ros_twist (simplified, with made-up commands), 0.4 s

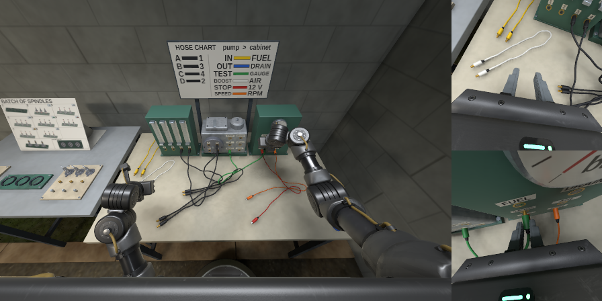R 698 -215 112, 50 1 -87, 1 -100 0, 13. L 451 343 140, 62 18 -77, 18 -98 -8, 31. Base. Head 0 48. Camera 127 1 718, 67 0 -74, 0 -100 0

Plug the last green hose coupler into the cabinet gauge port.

right_twist: {linear: {x: 0.007, y: 0.001, z: 0.000}, angular: {x: 0.00, y: -0.04, z: 0.02}}
right_gripper: {position: 0.000}
left_twist: {linear: {x: 0.000, y: 0.000, z: 0.000}, angular: {x: 0.00, y: 0.00, z: 0.00}}
left_gripper: {position: 0.031}
cmd_vel: {linear: {x: 0.000, y: 0.000}, angular: {z: 0.000}}
head: {pan: 0.00, tilt: 0.00}
